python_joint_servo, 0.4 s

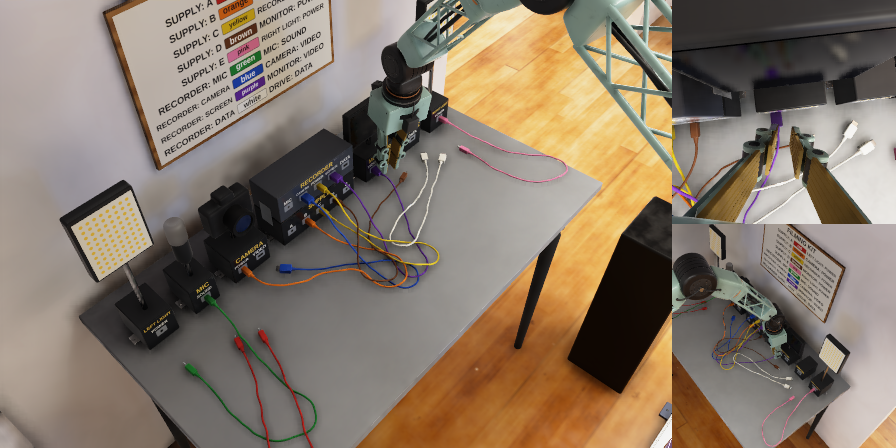R joints 12 59 81 0 30 3, 986 -203 79, 17 -4 -98, -26 -97 -1, 22. Torso joints 221. Base. Camera 211 726 1168, 49 -46 -74, -72 -69 -4
arm.servo_j([0.209, 1.035, 1.408, -0.005, 0.524, 0.057])
arm.gripper.move(0.022)
torso.move(0.221)
base.move(0.000, 0.000, 0.000)

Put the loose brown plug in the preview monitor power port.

arm.servo_j([0.196, 1.032, 1.410, -0.120, 0.542, 0.463])
